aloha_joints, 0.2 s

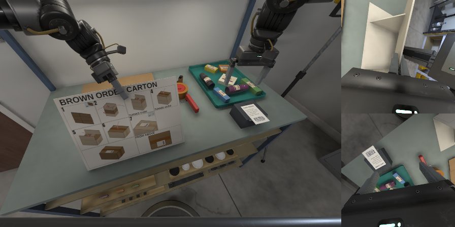R joints 133 27 -128 94 -72 36 150, 546 -275 1109, 0 0 -100, 0 100 0, 110. L joints 121 34 -120 97 -52 55 99, 490 169 1085, -34 -47 -81, -82 -27 50, 3. Torso joints 714. Base. Head 0 49. Camera 128 0 1406, 65 0 -76, 0 -100 0
[2.115, 0.586, -2.086, 1.685, -0.906, 0.960, 1.727, 0.03, 2.317, 0.471, -2.235, 1.646, -1.250, 0.628, 2.625, 1.00, 0.714, 0.000, 0.000, 0.000, -0.001, 0.861]

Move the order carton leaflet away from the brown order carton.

[2.132, 0.582, -2.082, 1.680, -0.918, 0.974, 1.729, 0.00, 2.318, 0.473, -2.234, 1.649, -1.250, 0.627, 2.626, 1.00, 0.714, 0.000, 0.000, 0.000, -0.002, 0.860]
